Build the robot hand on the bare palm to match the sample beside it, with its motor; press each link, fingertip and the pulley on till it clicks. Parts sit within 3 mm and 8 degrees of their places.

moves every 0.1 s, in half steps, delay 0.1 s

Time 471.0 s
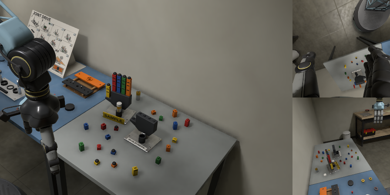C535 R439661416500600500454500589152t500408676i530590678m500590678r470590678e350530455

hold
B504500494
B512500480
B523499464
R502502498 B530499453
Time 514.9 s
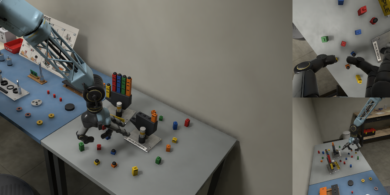C535 R463732497503600508591494542029t500473658i530625657m500525660r470625657e392572473

R432530518494474498500
R462528512496488500500
R488518504498496500500
R496508502
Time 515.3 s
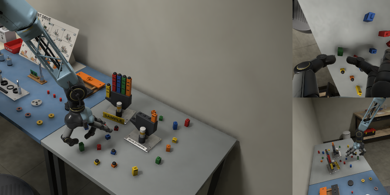C535 R448738501504600503581495559029t500473658i530625657m500525660r470625657e390570479

hold
hold
hold
hold
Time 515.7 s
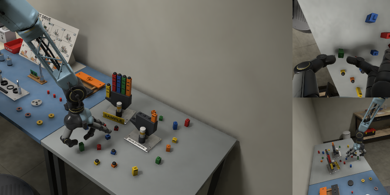C535 R448739502504600503580495559029t500473658i530625657m500525660r470625657e391570480

R502506500500506500500
R502514500500510500500
R502526502500510500500
R500534500500506500500
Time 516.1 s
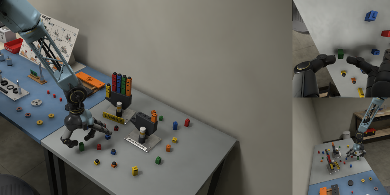C535 R448741502504600503583495556029t500473658i530625657m500525660r470625657e392571481

R500530500
R498520498t500502500m500499500
R500508500t500505500m500496500
R500504500
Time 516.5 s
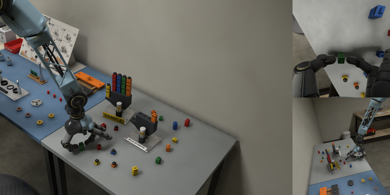C535 R448747502504600503584495554028t500473658i530625657m500524660r470625657e398574482

Rt500504500m500496500
Rt500503500m500496500
Rt500503500m500496500
Rt500503500m500496501
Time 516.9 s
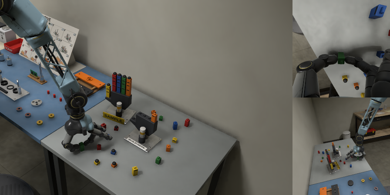C535 R448747502504600503584495554018t500478658i530625657m500519660r470625657e398574482

Rt500504500m500496501
Rt500501498i500499501m500496498r500499501
R500498500t500507495i500495504m500488492r500494505
R502484500t500512492i500493506m500480487r500493506
R506466502t500513492i500493506m500479487r500493506
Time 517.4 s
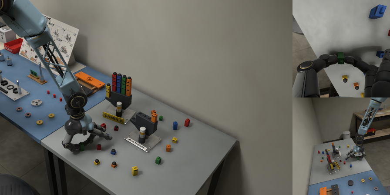C535 R448747502504600503584495554014t500480658i530624658m500517659r470623658e398574482

R524440508500498500500t500514493i500492506m500478488r500492506
R548424516500494502500i500492506r500492506
R572418522500490502500i500492506r500492506
R586422526500488500500i500492505r500492505e494500488
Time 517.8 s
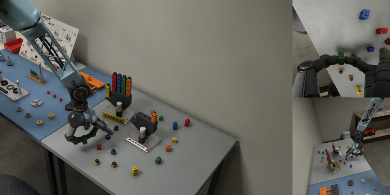C535 R453736503504600502583495556012t500481657i530614666m500516659r470614666e391570481

R596428528500488500500i500492505r500492505
R600434528500488500500
R606444532500486500500i500493504r500494503
R608452534500486500500
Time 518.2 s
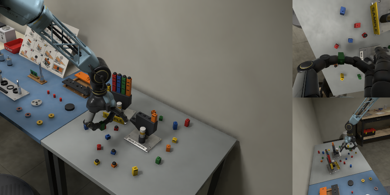C535 R473720509503600502577496563011t500481657i530605671m500516659r470605672e392571480

R610462532500486500500r500495502
R614470534500484500500i500497501r500495502
R616482534500484500500r500495502e574558500
R614492534500486498500i500497501r500496502
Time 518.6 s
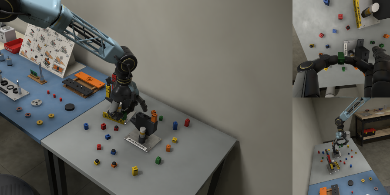C535 R496711516502600503570496571011t500481657i530599675m500516659r470598675e404579480

R602502530500486498500i500496501
R586508526500488498500
R556514518
R528516508500496496500
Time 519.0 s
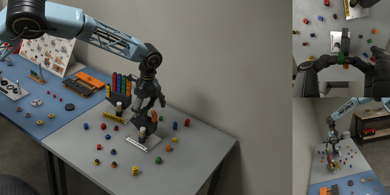C535 R518710523501600503562497578011t500481657i530595676m500516659r470595676e420593483

R508510502500498496500
R500506500
R500504500
hold
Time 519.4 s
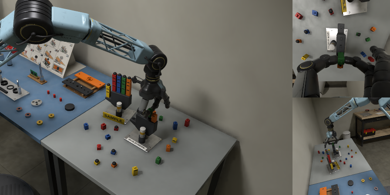C535 R522713524502600503561496579011t500481657i530594676m500516659r470595676e422596484

hold
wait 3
R500502498
R500506498502502500500
R498510498
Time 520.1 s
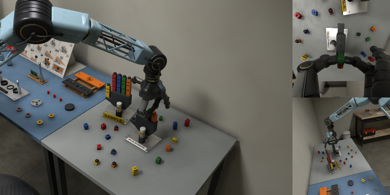C535 R522713524503600503561496579011t500481657i530594676m500516659r470595676e422596484

R498512500500500500500
R500512500
R500512500
R500510500
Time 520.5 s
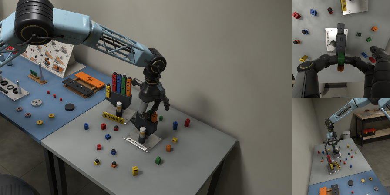C535 R522716524503600504561495579012t500481657i530594676m500516659r470595676e423596483

R500512500
R500518500
R500522500
R502500500
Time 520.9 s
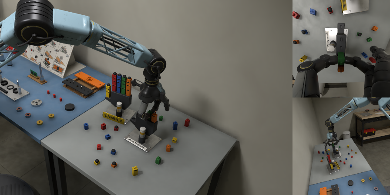C535 R522717524503600504561495579012t500481656i530594676m500516658r470595676e423597483

R500500500
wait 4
R500498500
R500494500
hold
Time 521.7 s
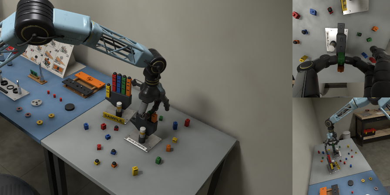C535 R522716524503600504561495579012t500481657i530594676m500516659r470595676e423597483

hold
R500494500t500510494m500483490
Rt500504498m500494497
Rt500499500m500499500
R500494500m500501500
Rt500499499
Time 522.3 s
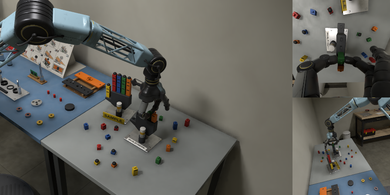C535 R522716524503600504561495579014t500479658i530594676m500517660r470595676e423596483

Rm500500499
Rt500498499i500502499m500502499r500502499
Rt500493500i500511495m500507499r500511494
Rt500493501i500516491m500508500r500519490
Rt500496501i500521488m500505501r500520488
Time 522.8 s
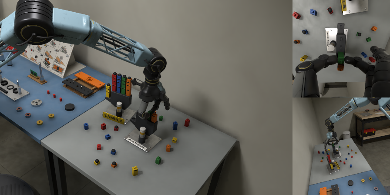C535 R522715524503600504561495579020t500477657i530597675m500520659r470597675e423596483

R500498500i500519487r500516489
R500486500i500514490r500511491
R502470502500504500500i500508494r500511491
R516458510502518502500
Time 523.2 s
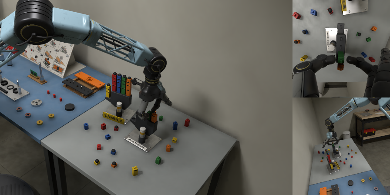C535 R522714524503600504561495579029t500473658i530620661m500525660r470616664e423596484

R534458518502534504500i500501499r500504496
R552474526504548504500i500501499
R562490532504558504500r500502498
R566502534506562504500i500503497r500503497
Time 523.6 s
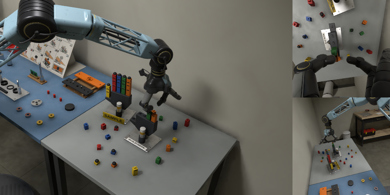C535 R528706527502600505578495563029t500473658i530622659m500525660r470622660e425597489

R566512536506562502500
R564520534506562500500r500504496
R564528534506562500500i500503497r500505496
R564538534506564498500r500503497e538562536
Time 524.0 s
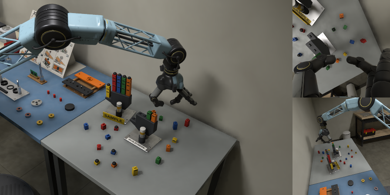C535 R542708535502600508598496521029t500473658i530622659m500525660r470621660e434609498

R564546534506564498500i500504496r500503497
R562554534506562496500
R562562534506560496500
R562568534506558494500
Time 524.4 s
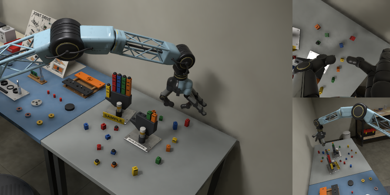C535 R556717542506599510596497473029t500473658i530622659m500525660r470625657e442624507

R560570532504556494500
R552566528504550494500
R542560522504542494500
R526546512502526496500
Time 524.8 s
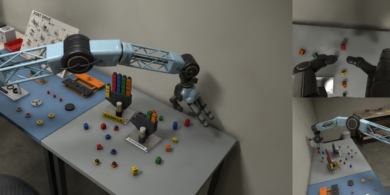C535 R568731549513599510577496437029t500473658i530622659m500525660r470625657e448643517

R514532504500512498500
R506516502
hold
R500500500500500498500
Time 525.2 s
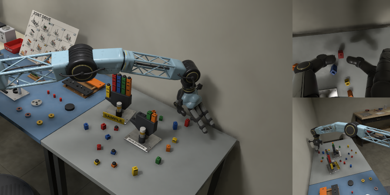C535 R572739551515599509569496427029t500473658i530622659m500525660r470625657e450653521

hold
hold
R500502498500494500500
R500504500500490500500
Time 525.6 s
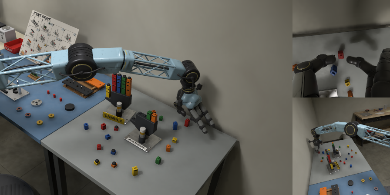C535 R572739551516598509569495427029t500473658i530622659m500525660r470625657e450652521

R502512500500484500500
R502522502500482500500
R500530500500486500500
R500528500
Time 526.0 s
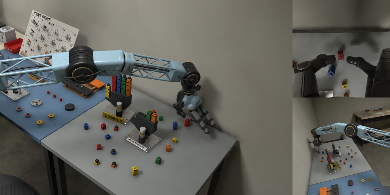C535 R572742551515598510576495435029t500473658i530622659m500525660r470625657e451656520

R500522500
R500516500t500502500i500503498m500498500
R500508500t500505500m500495500
R500502500m500495500
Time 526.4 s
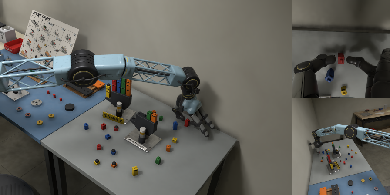C535 R573747551514598511578496437028t500473658i530623659m500525660r470625657e451659520

Rt500504500m500495500
Rt500503500m500495500
Rt500503500m500495500
Rt500503500m500495500
